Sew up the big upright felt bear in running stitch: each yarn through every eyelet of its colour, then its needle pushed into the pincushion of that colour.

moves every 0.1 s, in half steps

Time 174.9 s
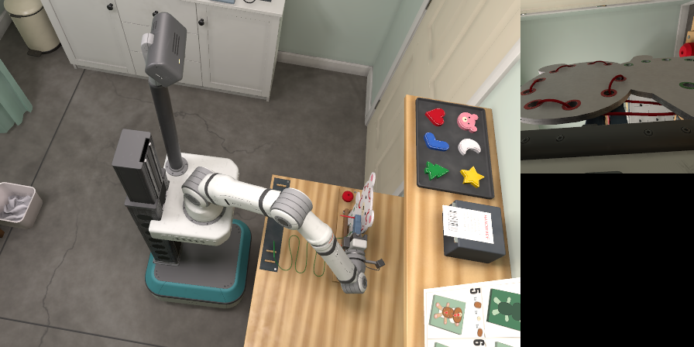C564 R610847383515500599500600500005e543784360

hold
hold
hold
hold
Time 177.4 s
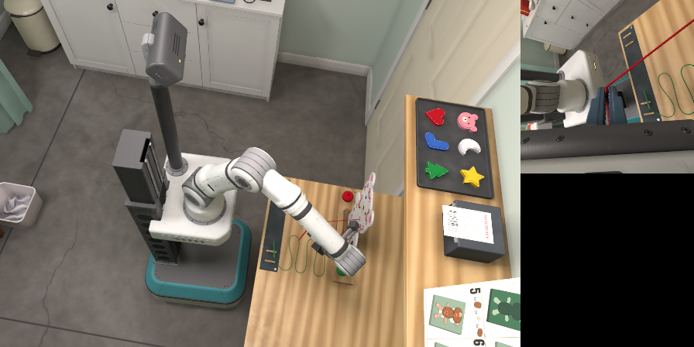C564 R561829365462566565573564477005e513754376

R400450445474468495500
R395444445473474494500
R392442445473478494500
R393444441473480494500
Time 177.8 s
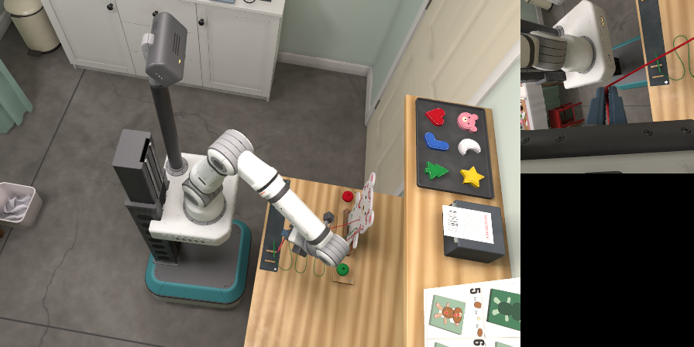C564 R540818353456579543580556481005e496746385

R393446436474482495500
R394448432476484496500
R395450430476486496500
R393450429478490497500
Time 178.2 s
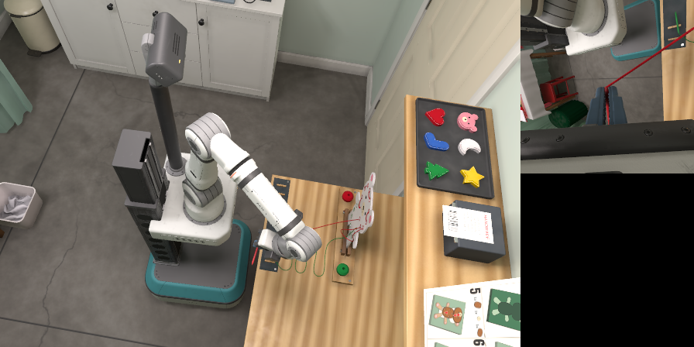C564 R518808339455586523585549481005e482743394

R392452431480492501500
R390454431478494507500
R387454435479498513500
R384454440479502517500
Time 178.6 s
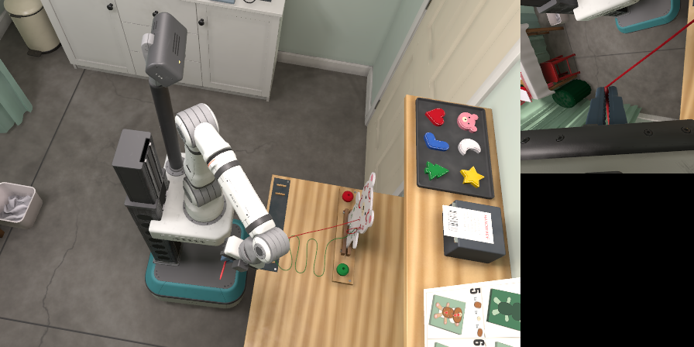C564 R494798326452587509584549478005e475742400

R383458441480506523500
R385460445481508526500
R392462450482508524500
R410466459486506517500
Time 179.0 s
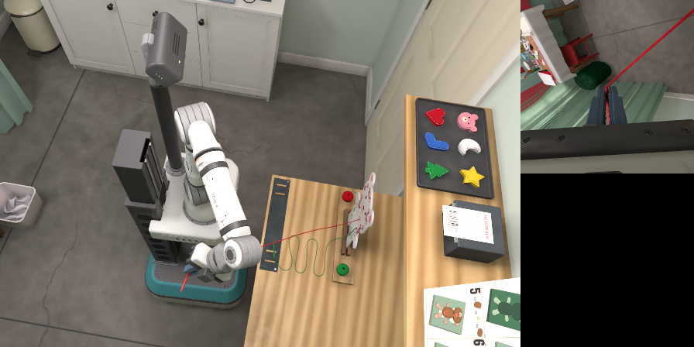C564 R471789314439579500575558467005e474742402

R428472467489504512500
R452482475
R466488482
R478490490
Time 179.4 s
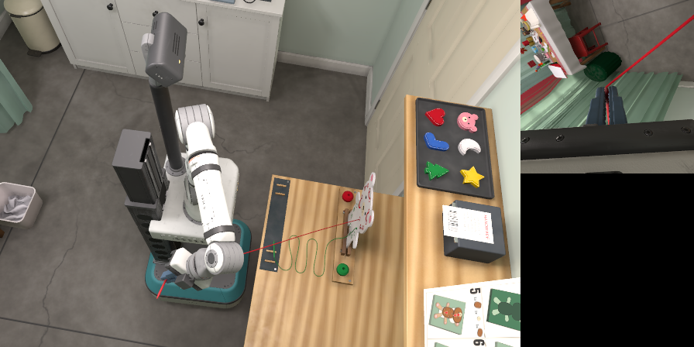C564 R459784309435576498571560463005e474742400

R486492493499500502500
R492496494
hold
hold
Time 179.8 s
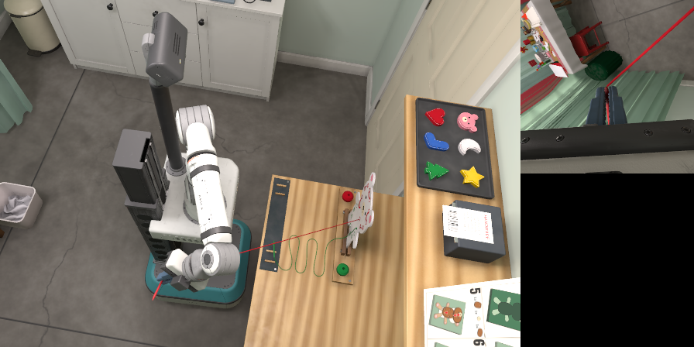C564 R457783308434575497570560463005e474742400

hold
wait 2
R504502505497500501500
R513504513493502500500
R532508528486506500500
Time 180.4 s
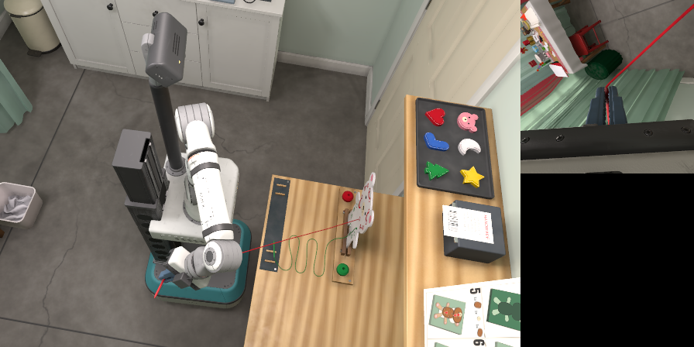C564 R459784310434575495570559460005e474742402

R552514542478508500500
R573520556471512500500
R586522569465516498500
R597526579461518498500
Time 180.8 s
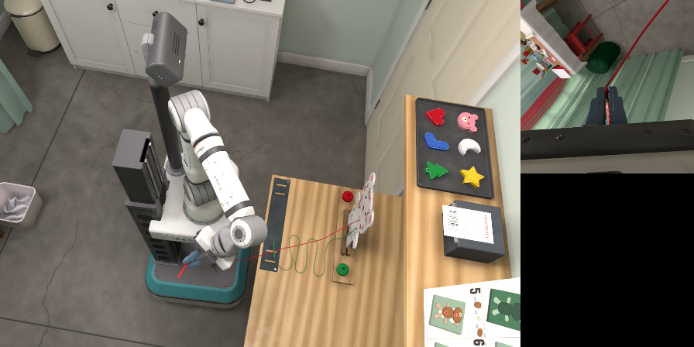C564 R475788322433572485565548441005e470742411

R604528586458518498500
R608528586458518498500
R608526586456520497500
R607528588457520496500
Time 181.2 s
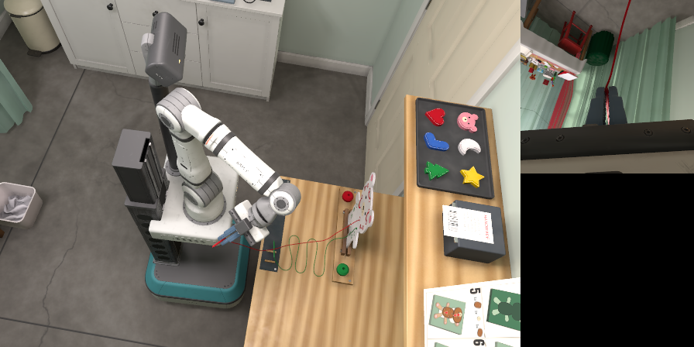C564 R497793340430566471557525421005e463743412

R606530590457520496500
R603534590458518491500
R603538590457516488500
R599542593456516483500
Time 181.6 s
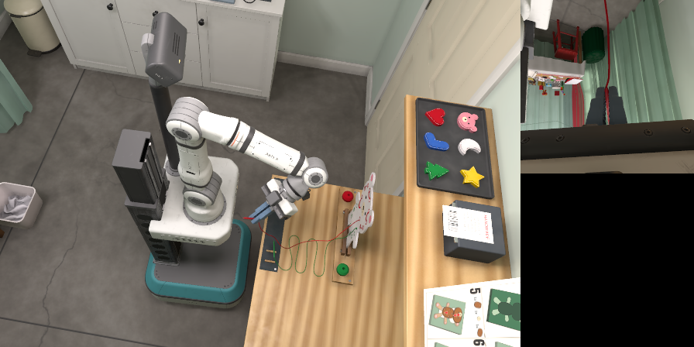C564 R518800359431559459548494412005e470742404

R598546594457514478500
R597548596458512477500
R597548596459512475500
R598548594457512474500
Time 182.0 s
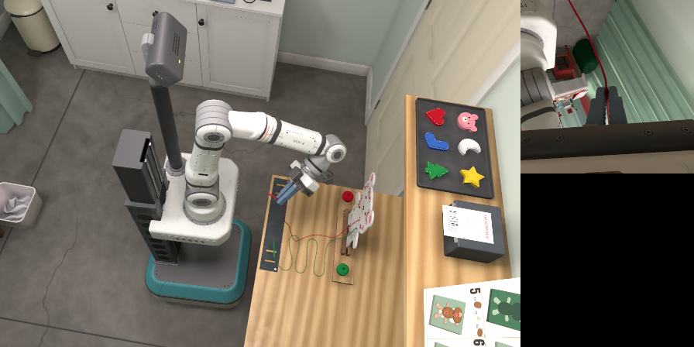C564 R538810379436555446536460416005e487743404

R598548594457510471500
R600548595457508460500
R603546595459504446500
R603542590462500431500
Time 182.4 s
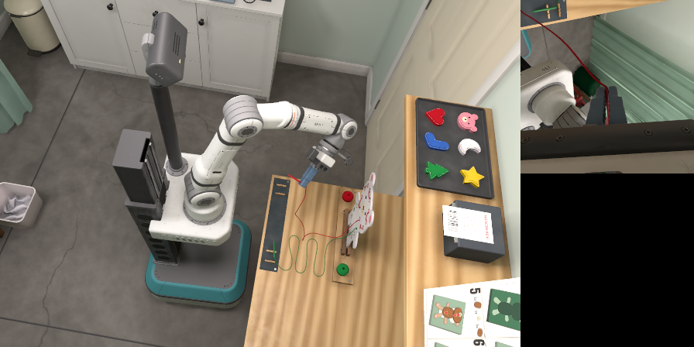C564 R559819398451554431514427433005e506748412

R605538584465494419500
R604538574471492411500
R604542564476490407500
R608556550481490406500
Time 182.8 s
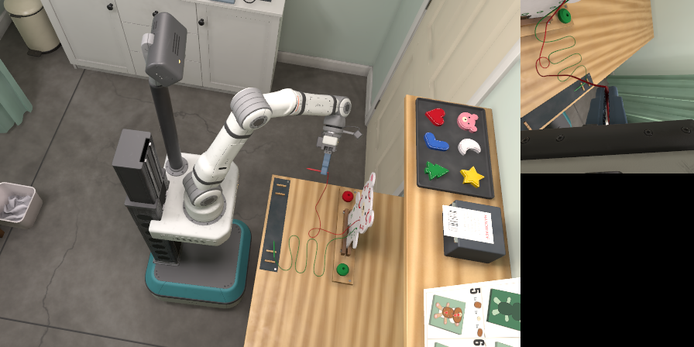C564 R580828413491556418467421449005e512751422

R610568540485490403500
R611578528491492402500
R611582521494492405500
R610584515497492407500
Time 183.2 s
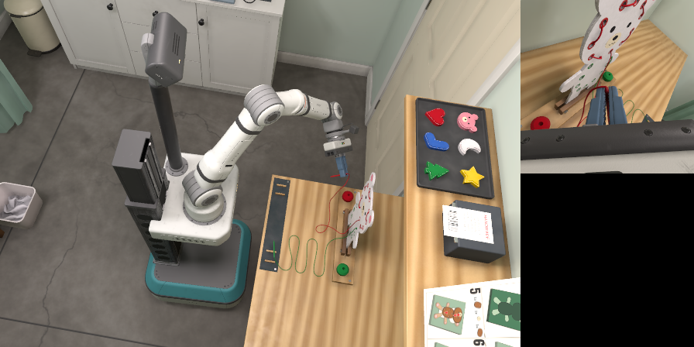C564 R603844418530542414425455452005e521758431

R605584515497492411500
R588582513498492424500
R568580509498492441500
R542578506498496463500
